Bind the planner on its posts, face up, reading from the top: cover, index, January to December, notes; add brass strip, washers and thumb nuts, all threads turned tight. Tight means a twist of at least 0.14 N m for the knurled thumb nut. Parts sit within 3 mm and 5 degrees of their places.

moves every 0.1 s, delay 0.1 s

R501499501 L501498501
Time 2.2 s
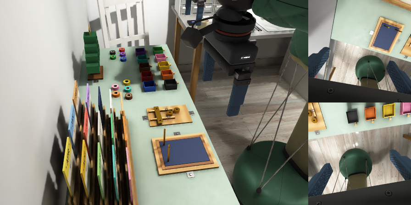C538 R541593507500600500476500597110e563554631 L534577357500600500477500597110e649541306

L500498505500500501500
L498499510500501502500
L494500520499501504500
L489501532498502506500
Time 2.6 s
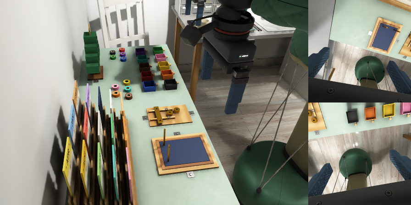C538 R541593507500600500476500597110e562554631 L533577359498600500477500597110e648541306

L486501542498503508500
L484502546498503509500e474497512
L483502548498503509500e471497514
L483502550498503509500e470497515
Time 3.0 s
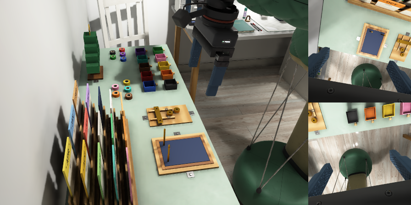C538 R541593507500600500476500597110e562554631 L526578377486599497481500598110e641540309

L484502546499503509500e470499516
L485502543499503509500e471499516
L489501533499502507500
L494500521499501504500
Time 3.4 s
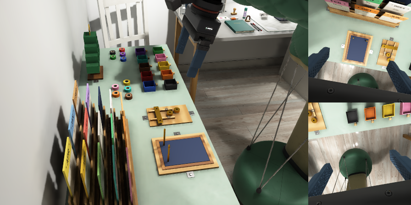C538 R541593508500600500476500597110e562553631 L520580396474596496485500599110e631538315

L498499511500501502500
L500499504
hold
hold
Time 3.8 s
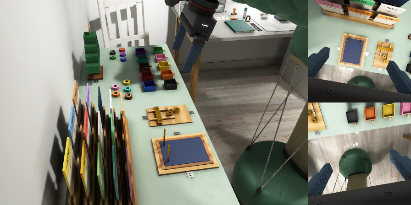C538 R541593508500600500476500597110e562553631 L518580401471596496486500599110e627538317

hold
hold
L502498500
L502497500
L502497500
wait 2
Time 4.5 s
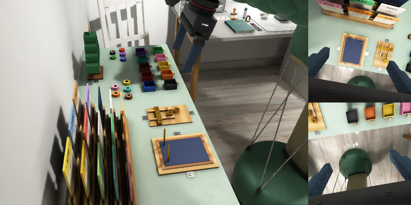C538 R541593508500600500476500597110e563553631 L518580401471596496486500599110e627537317

hold
R501498500
Re497504496 L502501500e496504502
Re497506496 L502504500e496508502
Re497508496 L501507500e495511503
Re497508496 L501509500e495514503
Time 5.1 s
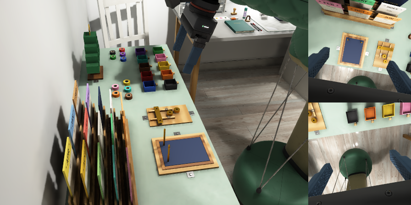C538 R541593508500600500476500597110e562554631 L519581401471596496486500599110e628538317

R501498500e497509495 L501511500e495516502
Re497511495 L501514500e495518502
Re497512495 L501516500e495520502
Re497513495 L502517500e495522502
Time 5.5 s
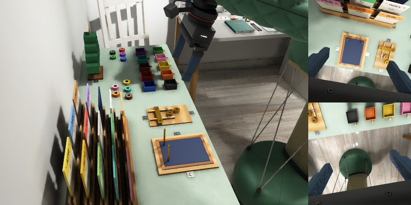C538 R541593508500600500476500597110e562557630 L518587401471596496486500599110e627544317

Re497513494 L501518500e495522502
Re497514494 L501520500e495523502
Re497514494 L501520500e495524502
Re497514494 L502520500e495524502
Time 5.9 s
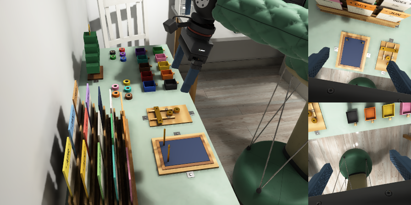C538 R541593508500600500476500597110e562562629 L518596400471596496486500599110e627552317

Re497514494 L502521500e495524502
Re497514494 L501520500e495523502
Re497514494 L501519500e495523502
Re497514494 L501518500e495523502
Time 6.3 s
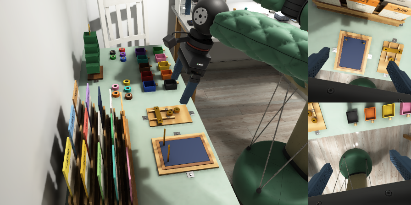C538 R541593508500600500476500597110e562567628 L518606400471596496486500599110e627562317

Re497514494 L501517500e495522502
Re497513494 L501514500e495520503
Re497512494 L502513500e496519503
Re497510494 L501510500e495516502
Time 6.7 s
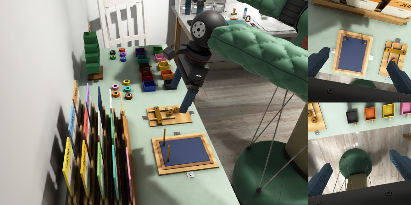C538 R541593508500600500476500597110e562572627 L518613400471596496486500599110e627570317

Re497508495 L501508500e495512502
L501505501e495510502
R502501500 L502504501e495509502
Le496503502
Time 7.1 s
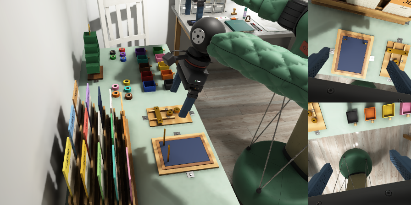C538 R541593508500600500476500597110e562574626 L518617400471596496486500599110e627574317

R501499500 L501499500
hold
hold
L496500499500500502500
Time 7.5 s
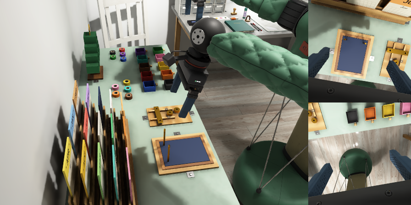C538 R541593508500600500476500597110e562574626 L519617400471596496486500599110e627574317

L490500497499500505500
L481500495498500509500
L473500493498500513500
L466501491498500516500
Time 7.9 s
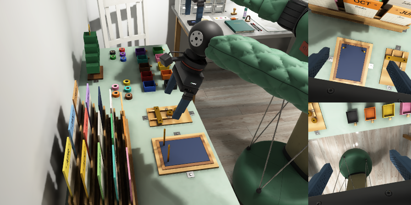C538 R541593508500600500476500597110e562574626 L510617399460591494486500599110e627576318

L462501490497499518500
L461500490497499519500
L462500491497500519500
L462499490497500519500e490512504
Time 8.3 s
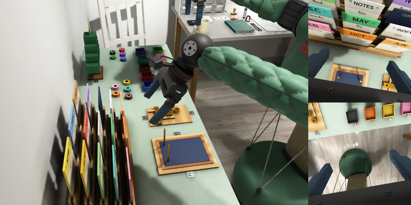C538 R541593508500600500476500597110e562574626 L496618395440580491485500599110e625580318

L462500490497500519500
L462498490497500519500
L462499490497499519500
L465499491497499518500
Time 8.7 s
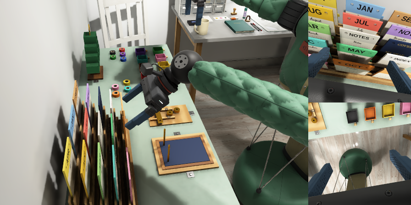C538 R541593508500600500476500597110e562574626 L479619391421561488485500599110e622585319

L470499493497500515500
L479497495498500511500
L488497496499500508500
hold
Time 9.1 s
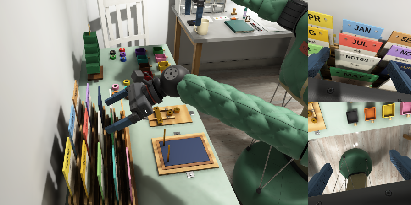C538 R541593508500600500476500597110e562574626 L467619388411544486484500599110e618591321

L500499499
hold
hold
L498501500
L495503499
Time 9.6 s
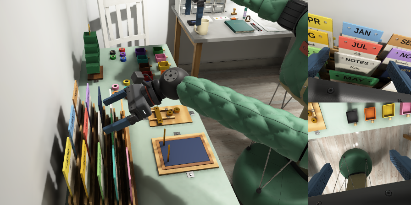C538 R541593508500600500476500597110e562574626 L466619388410542486485500599110e618593321

L492507498
L490511498
L492513499
L495513499
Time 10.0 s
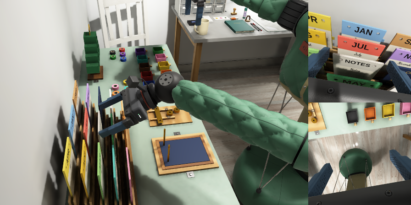C538 R541593508500600500476500597110e562574626 L462622387410542486484500599110e616594322

L498511499
L499507500
L500502500e495501504
hold
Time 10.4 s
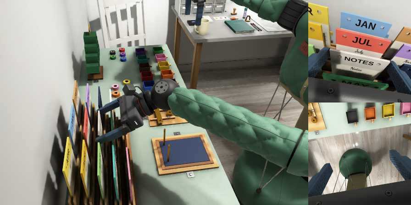C538 R541593508500600500476500597110e562574626 L460628387410542486484500599110e614597323

hold
hold
L501499500500500500490
hold
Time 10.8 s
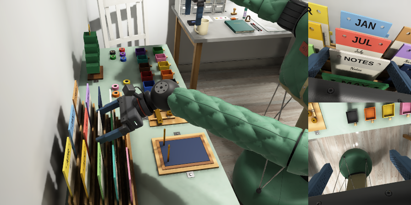C538 R541593508500600500476500597110e562575626 L460628387410542486485500599110e614596323

hold
hold
L502498500
L502492500
